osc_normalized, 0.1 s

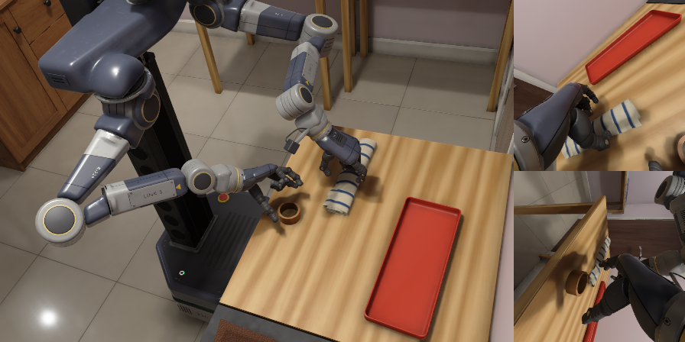R 405 -177 63, 74 -9 -67, 12 99 0, 96, tips 15 -12 123, 23 105 125, 6 106 126, -10 40 66, -21 39 60. L 523 -75 70, 0 0 -100, -100 3 0, 42, tips 15 -8 118, 15 -85 119, 6 -44 74, -10 -40 66, -21 -39 60. Base. Camera 781 -857 1027, -37 57 -73, 91 38 -16

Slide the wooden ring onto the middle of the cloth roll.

[-0.001, -0.001, -0.042, 0.000, 0.000, 0.000, -0.70, 0.000, 0.000, 0.000, 0.000, -0.019, 0.000, 0.000, -0.022, 0.000, 0.000, 0.000, 0.000, 0.000, 0.000, 0.000, 0.000, 0.000, 0.000, 0.000, 0.000, 0.000, 0.12, 0.000, 0.000, 0.000, 0.000, 0.000, 0.000, 0.000, 0.000, 0.000, 0.000, 0.000, 0.000, 0.000, 0.000, 0.000, 0.000, 0.000, 0.000]
